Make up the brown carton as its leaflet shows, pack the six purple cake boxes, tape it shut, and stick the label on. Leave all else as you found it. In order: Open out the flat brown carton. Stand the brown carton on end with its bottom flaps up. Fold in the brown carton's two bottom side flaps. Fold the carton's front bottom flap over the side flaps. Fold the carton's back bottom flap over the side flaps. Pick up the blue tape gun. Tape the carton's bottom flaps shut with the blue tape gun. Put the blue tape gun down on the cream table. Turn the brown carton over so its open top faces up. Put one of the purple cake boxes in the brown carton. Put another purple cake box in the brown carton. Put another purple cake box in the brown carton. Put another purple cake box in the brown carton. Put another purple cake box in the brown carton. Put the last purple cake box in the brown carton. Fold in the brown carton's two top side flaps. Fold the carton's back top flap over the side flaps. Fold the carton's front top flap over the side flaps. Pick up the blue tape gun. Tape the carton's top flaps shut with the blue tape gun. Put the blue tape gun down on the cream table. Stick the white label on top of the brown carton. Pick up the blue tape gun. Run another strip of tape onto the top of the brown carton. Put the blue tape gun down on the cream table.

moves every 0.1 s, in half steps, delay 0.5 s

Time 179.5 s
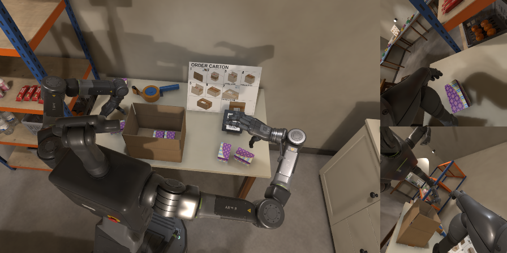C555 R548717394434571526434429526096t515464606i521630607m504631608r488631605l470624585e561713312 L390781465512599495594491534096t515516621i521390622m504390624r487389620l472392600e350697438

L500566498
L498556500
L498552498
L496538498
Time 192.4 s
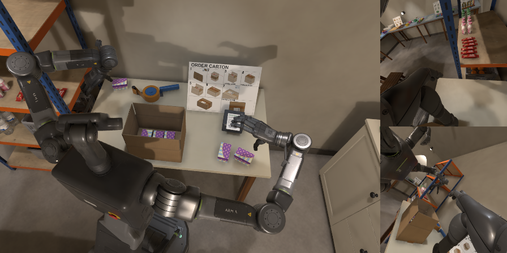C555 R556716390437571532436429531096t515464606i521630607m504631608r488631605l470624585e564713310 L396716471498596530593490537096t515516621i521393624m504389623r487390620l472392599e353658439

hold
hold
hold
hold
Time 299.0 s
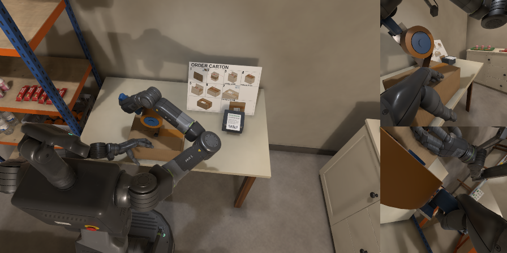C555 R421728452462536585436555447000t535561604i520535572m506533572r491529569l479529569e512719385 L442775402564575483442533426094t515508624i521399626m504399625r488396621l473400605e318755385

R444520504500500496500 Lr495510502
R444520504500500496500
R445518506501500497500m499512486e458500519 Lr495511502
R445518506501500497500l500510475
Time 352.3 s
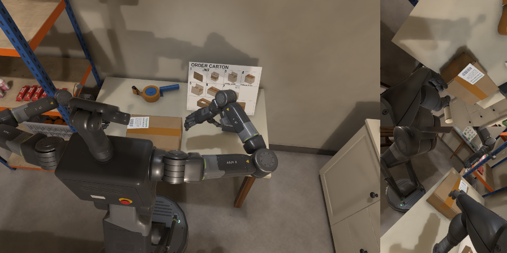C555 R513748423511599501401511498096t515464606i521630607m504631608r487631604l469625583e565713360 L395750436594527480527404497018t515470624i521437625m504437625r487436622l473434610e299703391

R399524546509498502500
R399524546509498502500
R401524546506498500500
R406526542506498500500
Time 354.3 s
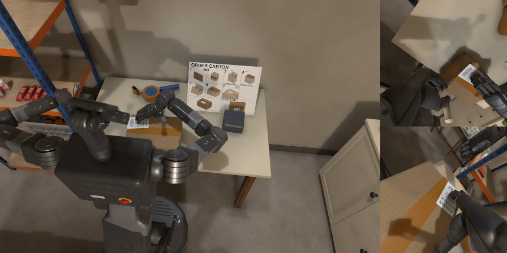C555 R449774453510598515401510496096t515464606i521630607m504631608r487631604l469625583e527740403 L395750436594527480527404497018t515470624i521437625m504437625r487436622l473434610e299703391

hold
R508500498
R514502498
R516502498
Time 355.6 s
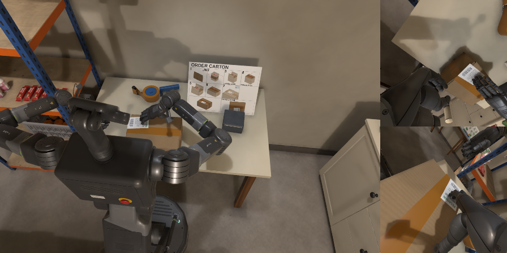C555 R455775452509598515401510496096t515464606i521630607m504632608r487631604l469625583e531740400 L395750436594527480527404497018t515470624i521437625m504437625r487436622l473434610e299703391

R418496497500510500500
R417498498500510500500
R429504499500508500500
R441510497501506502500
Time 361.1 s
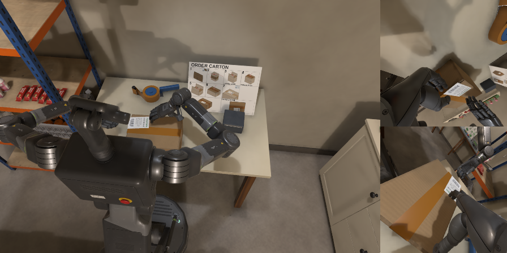C555 R468771451510598514401510495096t515464606i521630607m505630609r487631604l469625583e539737394 L401770456599500485500400500018t515470624i521437625m504437625r487436622l473434610e308719403

hold
R501502498500500500500m499500500
hold
hold
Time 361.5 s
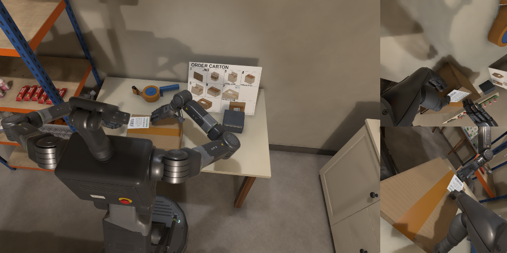C555 R469774451510598514401511495096t515464606i521630607m505630609r487631604l469625583e539738393 L405775458599500485500400500018t515470624i521437625m504437625r487436622l473434610e311721406

hold
hold
hold
L502498499
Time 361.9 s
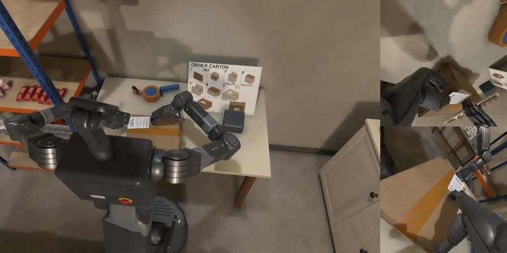C555 R469775451509599515401509495096t515464606i521630607m504631608r487631604l469625583e539739392 L406776459599500485500400500018t515470624i521437625m504437625r487436622l473434610e312722407

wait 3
Rm500499500 L512496497
L524494496
L530494496
L528496497500502500500
L518492497
Rm500499501 L506488498
L499486498
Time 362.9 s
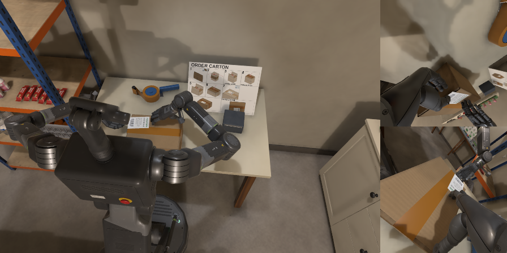C555 R469775451509599514401509495096t515464606i521630607m504630608r487631604l469625583e539739392 L408775459599500485500400500018t515470624i521437625m504437625r487436622l473434610e313723408

L499486498
L502486499
Rm500499501 L504488499
hold
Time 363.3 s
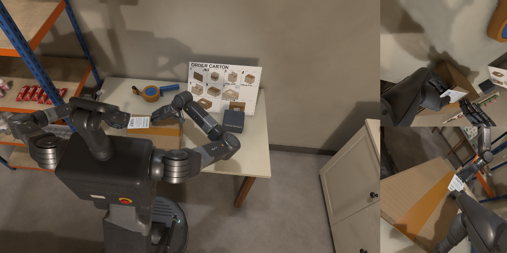C555 R469775451509599514401509495096t515464606i521630607m504631607r487631604l469625583e539739392 L412774458599500484500400500018t515470624i521437625m504437625r487436622l473434610e315723410

L501496498
Rm500499501
Rm500499502
L501496498501500502500t500498500i500502500m500503500r500503500l500502500
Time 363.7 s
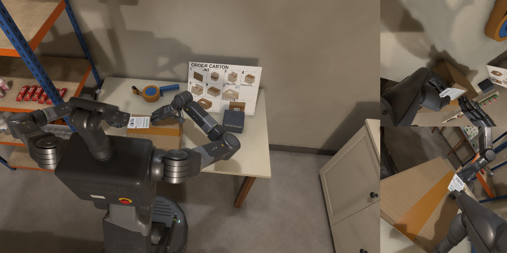C555 R469775451509599514401510495096t515464606i521630607m504631608r487631604l469625583e539739392 L412772458599500484500400500018t515470624i521437625m504437625r487436622l473434610e314722410

L505494496502498508500t500496499m500501499
L510492497502496516500t500498500m500502500r500502500
L512488497502494531500t500497499i500502499
L514484496501492541500t501492498i500504499m500502500
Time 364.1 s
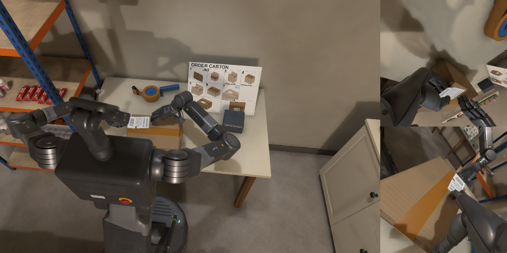C555 R469775451509599514401509495096t515464606i521630607m504631608r487631604l469625583e539739392 L412772458599500484500400500018t515470624i521437625m504437625r487436622l473434610e314722410

L514486496501492541500t500499500i500501500m500500499
L510492497500494537500t500497499i500502500m500501499
L508494498499496534500t499505502i500498501m500499501
Rm499498500 L508494498499496534500m500500501e528468536
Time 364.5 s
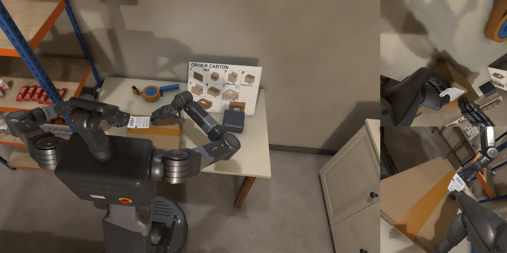C555 R469775451508599515401509495096t515464606i521630607m504631609r487631604l469625583e539739392 L414771458598512487512401499013t515467624i521439625m504439625r487439622l473436610e314718412

L510494497499496534500t500504501
L510492497499496534500
L510494497499496534500
L509494495500498531500
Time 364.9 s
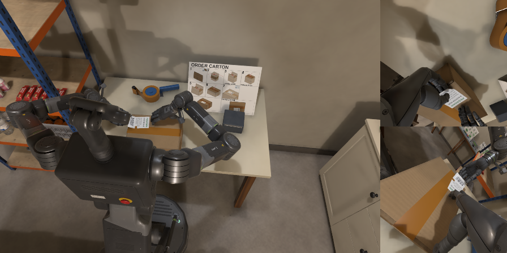C555 R469775451508599515401509495096t515464606i521630607m504631609r487631604l469625583e539739392 L415770458593536491536407500008t515463623i521441625m504440624r487439622l473436610e317712417

L506496498501498520500
hold
L499498498
Rm500498502
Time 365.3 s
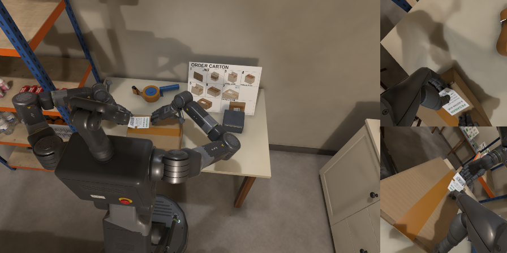C555 R469775451509599514401509495096t515464606i521630607m504631608r487631604l469625583e539739392 L417770458582557493558418502013t515467624i521439626m504439625r487439622l473436610e324706424

hold
hold
Lt500495500i500506500m500505500r500505500l500506500
Rm501498501
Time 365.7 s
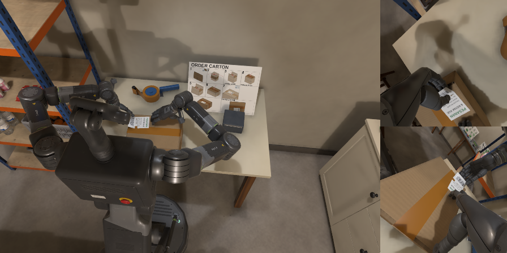C555 R469775451509599514401509495096t515464606i521630607m504631607r487631604l469625583e539739393 L417770458574567495567426502013t515467624i521439626m504439625r487439622l473436610e330703429

Lt500495500i500506500m500505500r500505500l500506500
R499500498 Lt500496500i500506500m500506500r500505500l500506500
Lt500496500m500505500r500505500
Rm500498502 Lt500496500r500504500
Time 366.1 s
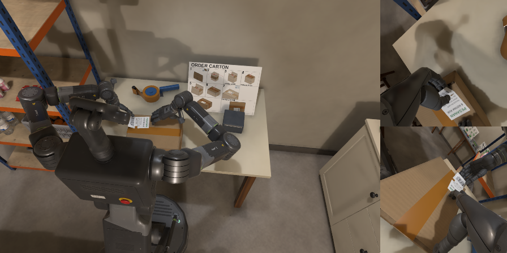C555 R469775451509599515401509495096t515464606i521630607m504631608r487631604l469625583e539739392 L417770458574567495567426502013t515467624i521439626m504439625r487439622l473436610e330703429

Lt500497499i500504499m500501499r500505500l500504499
Lt501492497i499507498m500502499r500505500l500505499
Lt501487495i499509497m500503498r501502499
Lt501485494i499509496m500504498r501503499l500502500
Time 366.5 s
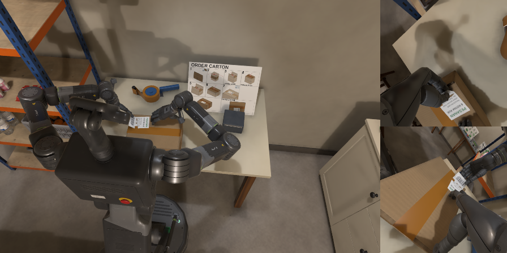C555 R469775451509599515401509495096t515464606i521630607m504630608r487631604l469625583e539739392 L417770458574567494567426502000t515461625i521447626m504447626r487447622l472446610e330703429

Lt501484494i499509496
Rm500498501 Lr500502499
L501494498r500502499
L501490498
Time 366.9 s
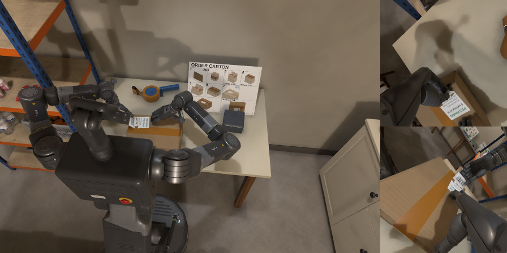C555 R469775451508599515401509495096t515464606i521630607m504630609r487631604l469625583e539739392 L417770458574567494567426502000t515461625i521449626m504448625r487450622l472450609e330703429

L501488498
hold
Rm500499501 L501496498
hold
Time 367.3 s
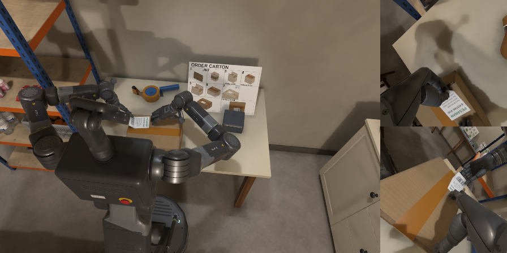C555 R469775451508599515401509495096t515464606i521630607m504630608r487631604l469625583e539739392 L417770458574567494567426502000t515460624i521449626m504449625r487450622l472451609e330703429

hold
L501492498
L503488497
L504486499
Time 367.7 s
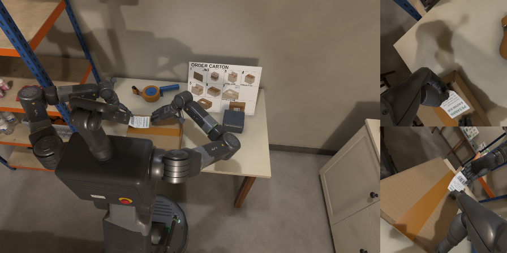C555 R469775451508599515401509495096t515464606i521630607m504630608r487631604l469625583e539739392 L417768458574567494567426502000t515460624i521449626m504449625r487450622l472451609e329703429

Rm500499500 L506488498
L506488498
L506488498
L508488498
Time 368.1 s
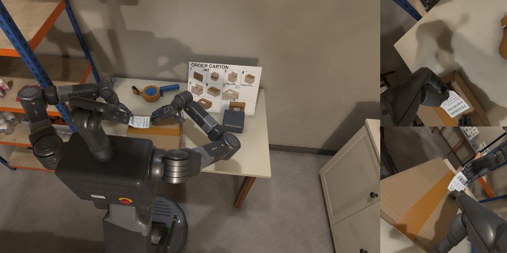C555 R469775451508599515401509495096t515464606i521630607m504630608r487631604l469625583e539739392 L418767458574567495567426502000t515460624i521449626m504449625r487450622l472451609e330702429

L508488498
L506488498
Rm501499501 L503490497t501486495r501503498
L499490498
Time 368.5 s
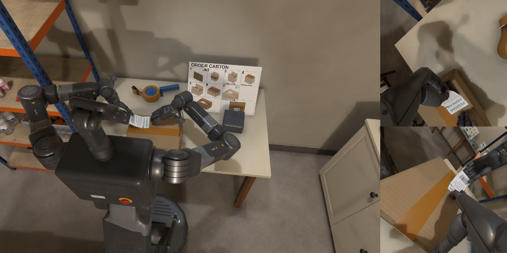C555 R469775451509599514401509495096t515464606i521630607m504630608r487631604l469625583e539739392 L419765458574567494567426502000t515460624i521449626m504449625r487450622l472451609e330702429

L499488498
Rm500498502 L498490499
hold
Rm500497502 Lr500502499
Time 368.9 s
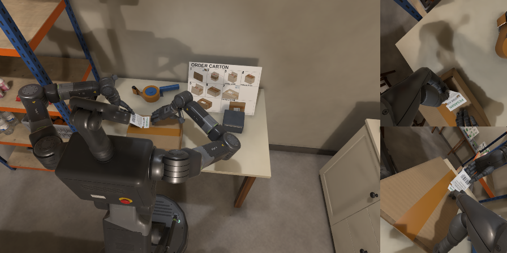C555 R469775451509599514401509495096t515464606i521630607m504631608r487631604l469625583e539739392 L420763458574567494567426502000t515460624i521449626m504449625r487450622l472451609e331701430

hold
L498496499499500502500
L506492498499500513500
Rm500497502 L516486500498500523500
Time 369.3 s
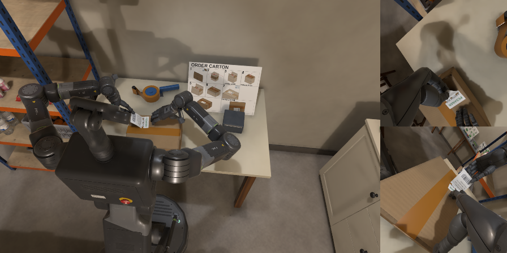C555 R469775451509599514401509495096t515464606i521630607m504631608r487631604l469625583e539739392 L420762458574567494567426502000t515460624i521449626m504449625r488450621l472451609e331700430

R501502498m500497502 L523484500500500529500
L525486499498500532500
R501504496 L525488499499500534500
R501504496499502498500 L527488499499500535500
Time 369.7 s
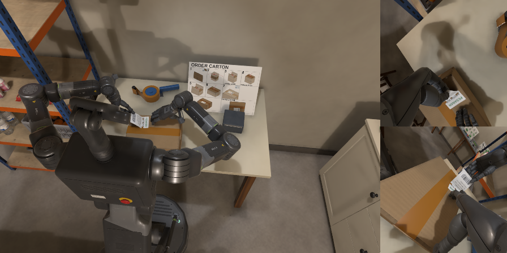C555 R469775451509599514401509495096t515464606i521630607m504631608r487631604l469625583e539739392 L421762458572569494570428502000t515460624i521449626m504449625r487450622l472451609e333700432

R501504496 L527488499499500535500
L524490498499500534500
Rm501496502 L516490498499500521500
R499504496 L505490496
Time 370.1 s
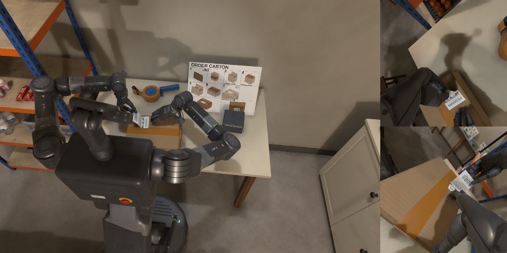C555 R469775451508599515401509495096t515464606i521630607m504631608r487631604l469625583e539739392 L425760458555583493584445503000t515460624i521449626m504449625r487450622l472451609e348694438

L497490497
L497488497500500500500
L499486498
Rm502496503 L500490500
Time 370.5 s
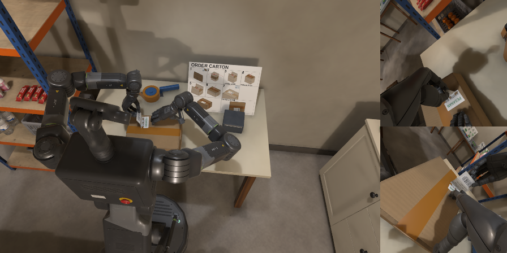C555 R469775451508599514400509496096t515464606i521630607m503631608r487631604l469625583e539739392 L429759458536593493593465503000t515460624i521449626m504449625r487450621l472451609e361691442

L500494500
Rm502495503
Rm502495503
hold
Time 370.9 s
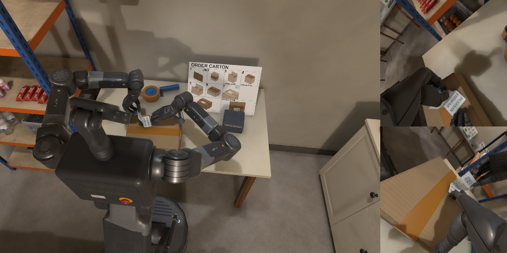C555 R469775451508599514400509496096t515464606i521630607m503631608r487631604l469625583e539739392 L429757458534594492594466503000t515460624i521449625m504449625r488452621l472451609e364690442

Rm502495503
hold
hold
Ri501499501 L497498497i499508497m501504498
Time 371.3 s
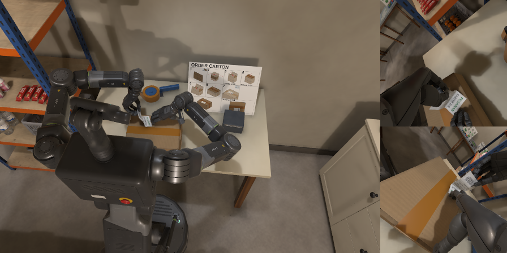C555 R469775451508599514400508496096t515464606i521630607m504631608r487631604l469625583e539739392 L429756458534594492594466503000t515460624i521449625m504449625r488452621l472451609e364689442

hold
L498498499
hold
R501504498m503495503
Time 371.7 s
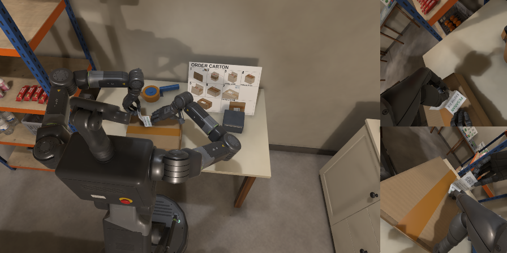C555 R469775451508599514400508496096t515464606i521630607m504631608r487631604l469625583e539739392 L429756458534594492594466503000t515460624i521449625m504449625r488452621l472451609e364689442

R503498497 L499490498501500496500
R509490495 L498476499500502485500
R515482496i499500500m502495503 L496464499500504477500e458482491
R515474496e513480501 L496460499501504475500e451486488
